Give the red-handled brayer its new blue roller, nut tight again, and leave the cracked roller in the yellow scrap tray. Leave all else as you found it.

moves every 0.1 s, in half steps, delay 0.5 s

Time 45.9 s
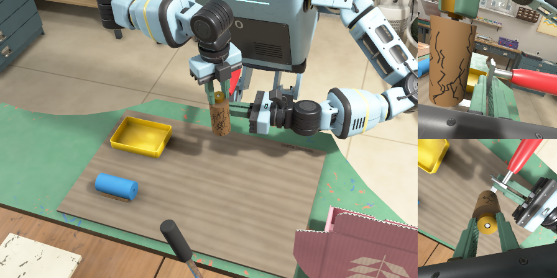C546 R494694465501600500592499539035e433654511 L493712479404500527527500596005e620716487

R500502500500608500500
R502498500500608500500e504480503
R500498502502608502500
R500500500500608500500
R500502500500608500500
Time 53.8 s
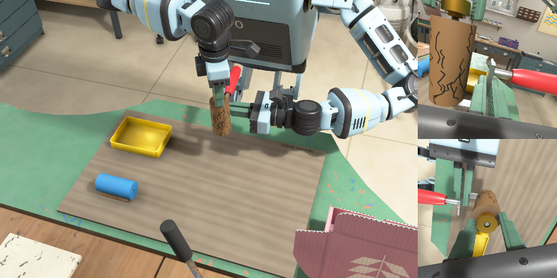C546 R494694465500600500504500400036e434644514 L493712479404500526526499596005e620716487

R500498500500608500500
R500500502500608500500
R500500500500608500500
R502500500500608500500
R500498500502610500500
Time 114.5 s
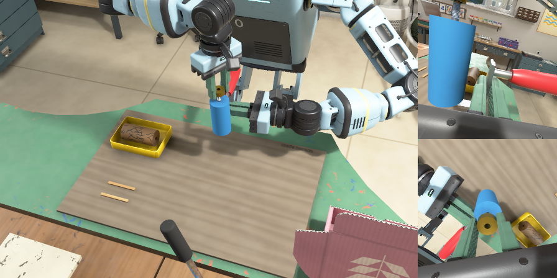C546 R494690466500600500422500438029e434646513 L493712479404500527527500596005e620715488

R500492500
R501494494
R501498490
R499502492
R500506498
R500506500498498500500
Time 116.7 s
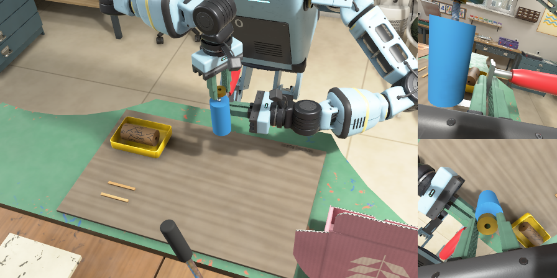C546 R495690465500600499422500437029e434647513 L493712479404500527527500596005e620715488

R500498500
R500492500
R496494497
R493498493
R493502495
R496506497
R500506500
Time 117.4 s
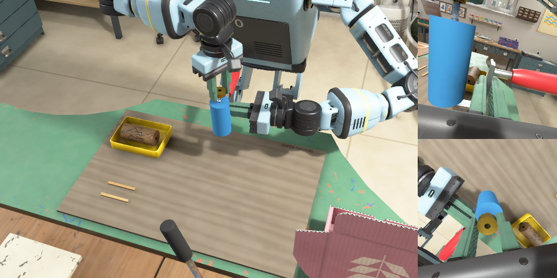C546 R495691465500600499422500437029e434647513 L493712479404500527527499596005e620715488

R500506500
hold
hold
hold
R502498500
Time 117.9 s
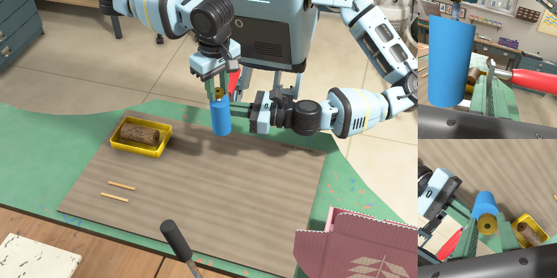C546 R494690464500600500422500437029e434647513 L493712479404500527527500596005e620715488

R502492502
R501494506
R499498508
R499502506
R500504502
R500506500
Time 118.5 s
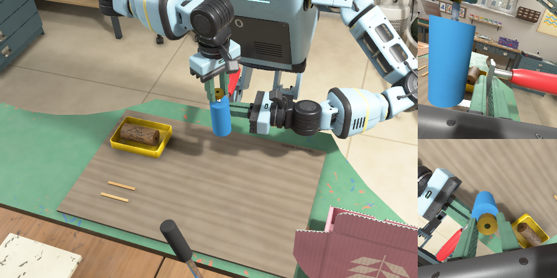C546 R494690464500600500422500437029e434647513 L493712479404500527526499596005e620715488

R500506500
hold
hold
R502498502
R502492500
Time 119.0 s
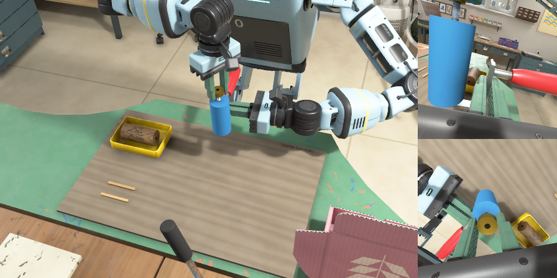C546 R494690465500600499422500437029e433647513 L493712479404500527527500596005e620715488

R504494497
R507498493
R507502495
R502506498
R500506500
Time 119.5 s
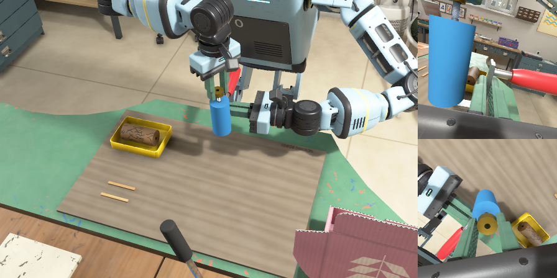C546 R494690465500600499422500437029e433647513 L493712479404500527527500596005e620715488

R500506500
hold
hold
hold
R500498502
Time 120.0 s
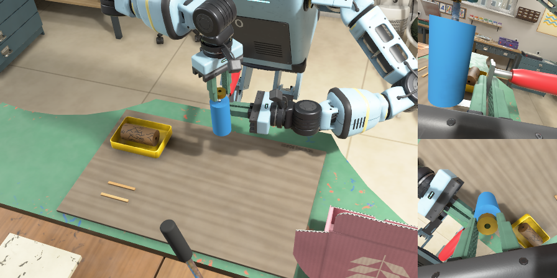C546 R495690464500600499422500437029e435647513 L493712479404500527527500596005e620715488

R500492502
R496494503
R491498505
R492502503
R496504499
R500506500
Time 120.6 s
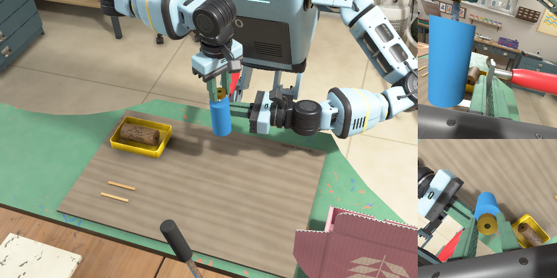C546 R495690464500600499422500437029e435647513 L493712479404500527527500596005e620715488

R502506500
hold
hold
R500498502
R502494502
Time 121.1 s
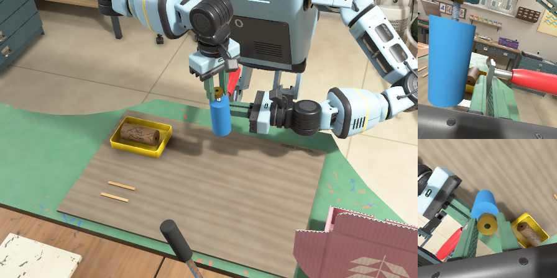C546 R493690465500600500422500437029e433647513 L493712479404500527527500596005e620715488

R508494501
R512496500
R508502499
R502506500
R500506500
R500506500
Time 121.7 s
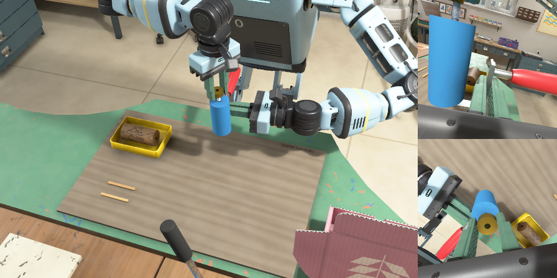C546 R494690465500600499422500437029e433647513 L493712479404500527527500596005e620715488

hold
hold
hold
R500496502
R500490502
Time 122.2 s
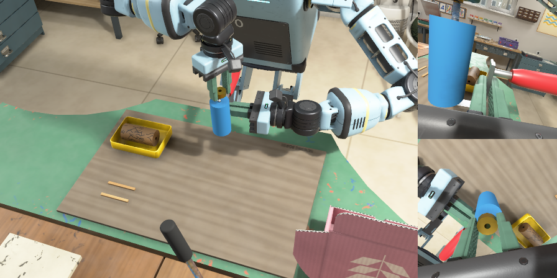C546 R495691465500600499422500437029e435647513 L493713479404500527527500596005e620715488

R496492501
R494498503
hold
hold
R500500500
hold
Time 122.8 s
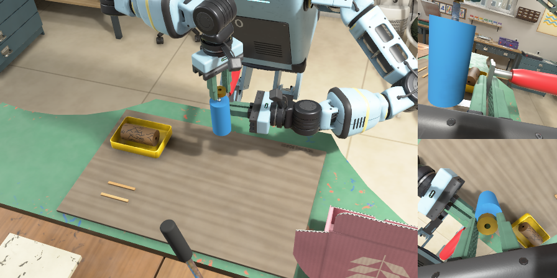C546 R495689465500600499422500437029e435647513 L493712479404500527527500596005e620715488

hold
R500502500
R500504500
R500506500
R500506500
hold
R500502502
hold
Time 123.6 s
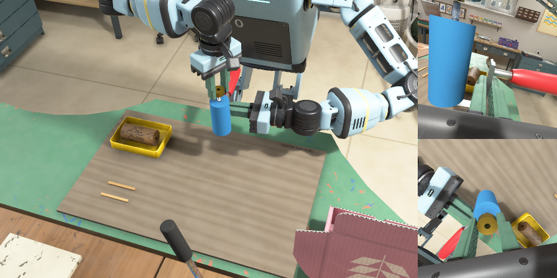C546 R494690465500600499422500437029e434647513 L493712479404500527527500596005e620715488

hold
hold
R500500500500454500500
R500502500500410500500
R500502500500396500500e498510498
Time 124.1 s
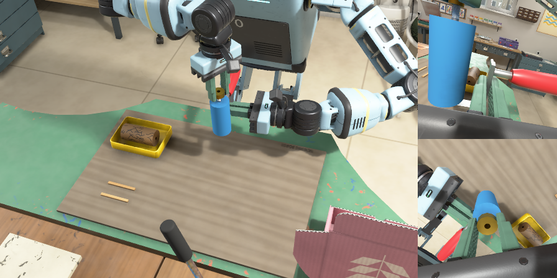C546 R494691465500600499422500437029e434647513 L493712479404500527527500596005e620715488

R502502502500394500500
R502502502500392500500
R500502502500394500500
R500502502500394498500
R500504502500394498500
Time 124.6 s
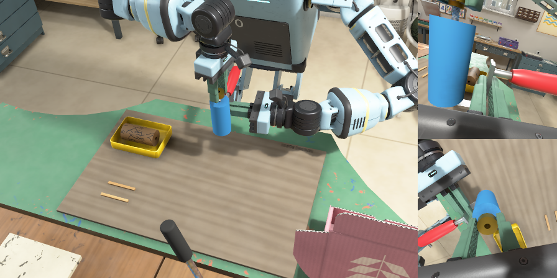C546 R494692465500600500456500410029e433649513 L493712479404500527527500596005e620715488

R500502502500394500500
R500502502500392500500
R500502502500392500500e500500500
R498502500500394500500e495482507
R498502500500394500500
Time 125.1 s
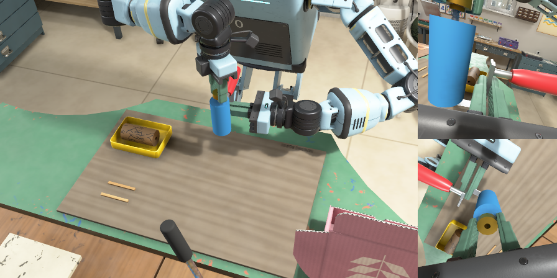C546 R494692466501600500554499416029e433653512 L493712479404500527527500596005e620716487

R498504502500394500500
R498502502500392502500
R498502500500406502500
R500502500500482502500
R500502502500564502500
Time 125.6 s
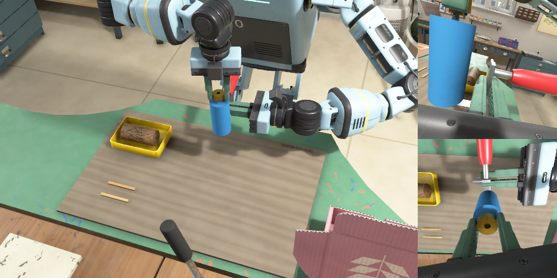C546 R494693466501600500600499502030e433653512 L493712479404500527527500596005e620715487

R500500500500600502500e502486502
R500500498500608502500
R500502498500608502500
R500502500500610502500
R500500498500610502500e499482506
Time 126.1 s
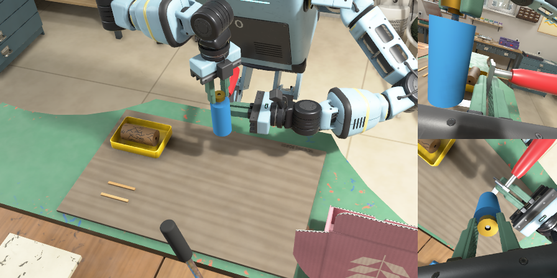C546 R494693466501600500585499553029e432655511 L493713479404500526526500596006e620715487

R500500498498610502500
R500500498498610502500
R500500498500608500500
R498500498500608500500
R498500498498608500500
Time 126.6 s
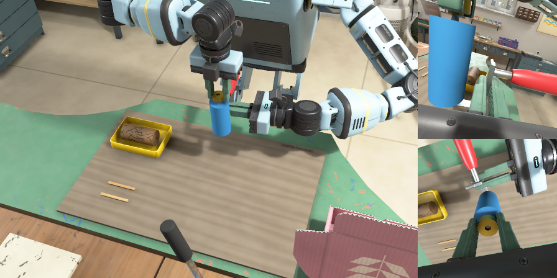C546 R494693466500600500589500454029e433652512 L493712479404501527527499596005e620715487

R498500498498610500500
R498500498498610500500e499478508
R498500498498610502500
R498500498498608502500
R498500500498608502500
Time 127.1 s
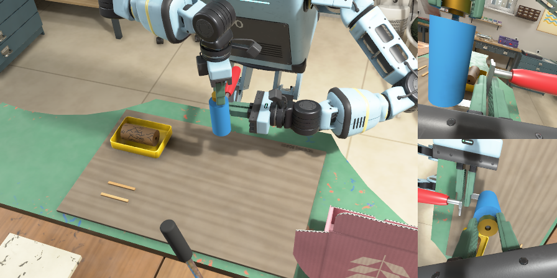C546 R494694465500600501506501400029e434648513 L493713479404501527527500596005e620715487

R498500500498608502500
R498500500500610502500
R500500500500610502500
R500500502500608502500e507474509
R500500502500608500500
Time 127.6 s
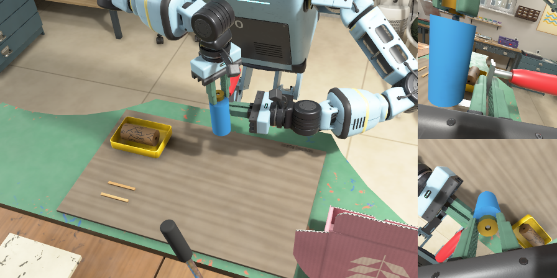C546 R494694465501600500417501445029e434644514 L493712479404501527527500596005e620715487

R500500502500608500500
R502502502500610500500
R502498502500608500500e513472512
R502498502500608500500
R502498500500608498500
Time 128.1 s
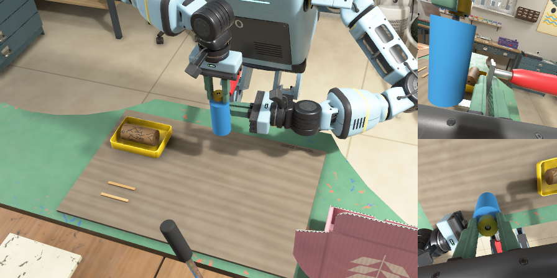C546 R494693465500600499410500544029e435638516 L493712479404500527527501596005e620716487

R504498501500602498500
R502500500498562500500
R502500500498522500500
hold
hold
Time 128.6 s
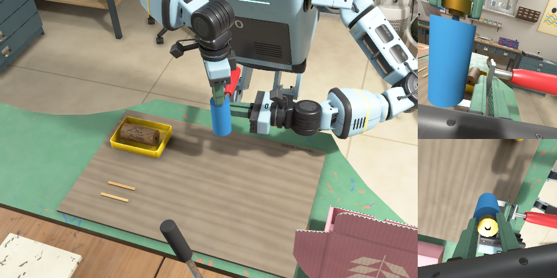C546 R493694466499600500493500600029e438632519 L493712479404500526526501596005e620716487

R500500498498452500510
R502500498498406500508
R500500500498392500500
R498500500498394500500
R498500500498394500500
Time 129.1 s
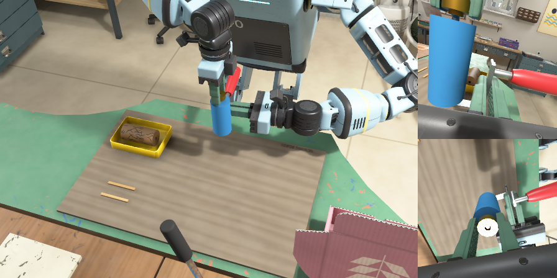C546 R493694466500600500532500595028e439629520 L493712479403500526526500597005e620716488

R500500500500392500500e493518493
R500502500500392502500
R502500500500394500500
R500500500500394500500
R498500500498394500500
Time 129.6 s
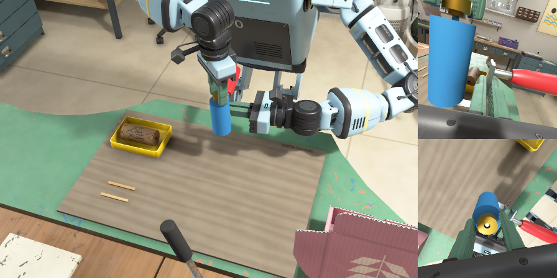C546 R494694465500600499449501586036e436634518 L493712479404500527527500596005e620716487

R500502502498392500500
R500502502500392500500
R500500500500394500500e499512496
R500500500500394500500
R502498500500392500500
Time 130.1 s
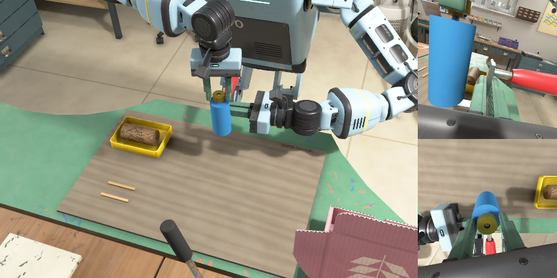C546 R494694465500600500400500500036e435640516 L493712479404500527527500596005e620716487

R502500500500392500500
R500502500500394500500
R500500502500394500500
R500500502500392500500
R500500500500392500500e500508498
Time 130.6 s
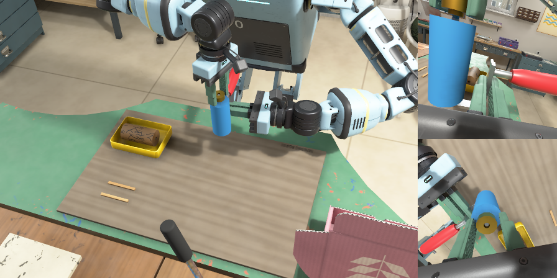C546 R494694465500600500448500414036e433645514 L493712479404500527527500596005e620716487

R500502500500394500500
R500500500500394500500
R500500500500392500500
R500500500500392500500
R500500502500394500500
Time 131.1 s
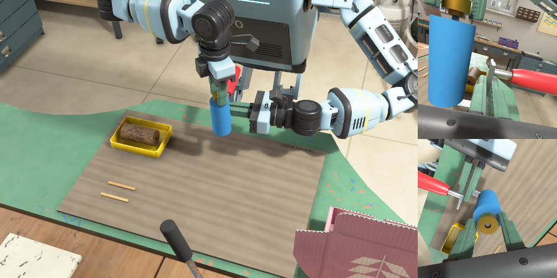C546 R494694465500600500547500412036e433650513 L493712479404500527527500596005e620716487

R500500502500392500500
R500500500500392498500
R500500500500408500464
R500500500500486500500
R500500500500566500500e497488504
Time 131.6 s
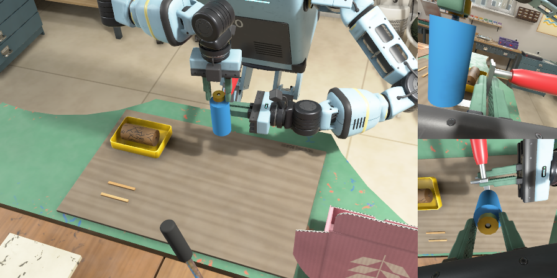C546 R494694465500600499600500494036e433653512 L493712479404500527527500596005e620715487

R500500500500602500500
R500498500500610502500
R500498500500610500500
R500500500500608500500
R498500500500608500500
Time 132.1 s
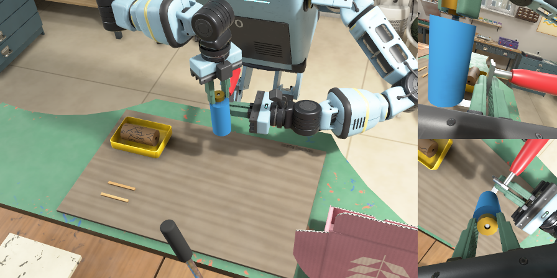C546 R494694465500600500589500546029e433656511 L493712479404500527527500596005e620715487

R500498500500610502500
R500498500498610502500e499480506
R500500500498608500500
R500498500498608500500
R500500498500610500500
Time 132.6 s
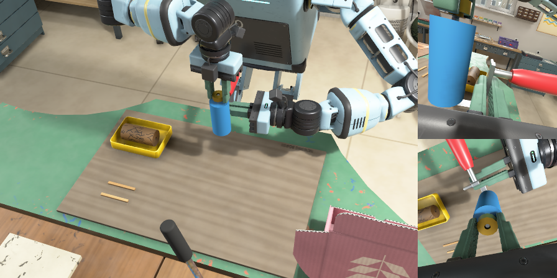C546 R494694465500600500585500448029e433652512 L493712479404501527527500596005e620715487

R500498498500610500500
R500498500498608502500e501476508
R500498500498608502500
R500500500498610502500
R498500498498610502500
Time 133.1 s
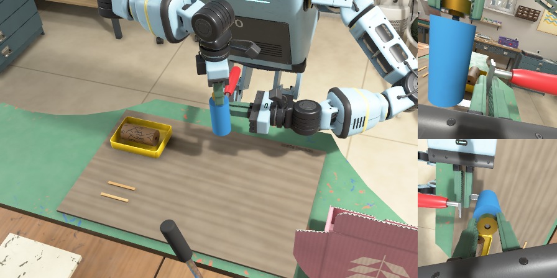C546 R494694466500600500498500400029e433648513 L493712479404501527527501596005e620715487

R500498498498608502500
R500498500500608502500
R500498500500610502500
R500498500500610502500e507474511
R500498500498608502500
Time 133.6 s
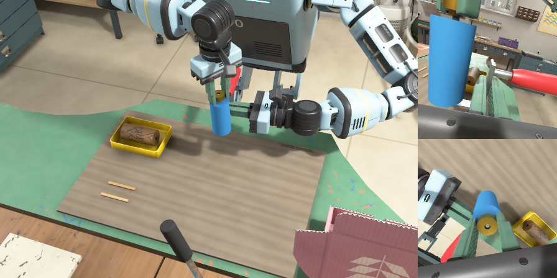C546 R494694466501600500412501452029e434644514 L493712479404500527527501596005e620715488

R500498500500608500500
R502496500500608500500
R502498500500608500500
R502498500500608500500e515470512
R502498498498610500500
